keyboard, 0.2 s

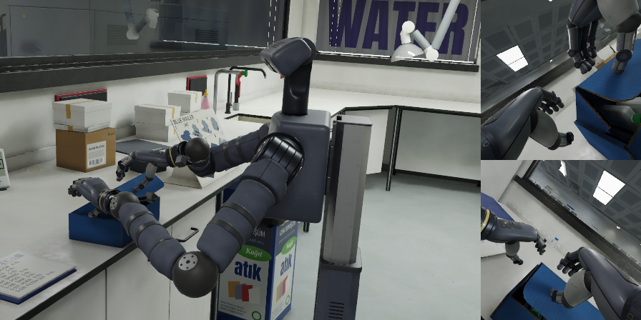R -296 445 1502, -54 84 3, -84 -54 5, 40, tips 14 19 124, 21 74 125, 4 74 126, -12 75 122, -27 77 109. L -395 490 1430, -51 67 53, 46 74 -49, 52, tips 15 -13 125, 21 -80 126, 4 -80 125, -12 -80 122, -27 -83 109. Base. Camera 622, 1 23 97, 100 -6 0

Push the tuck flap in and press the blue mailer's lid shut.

R> z2 L> a18 f6 s5 k6 e3 l9 x1
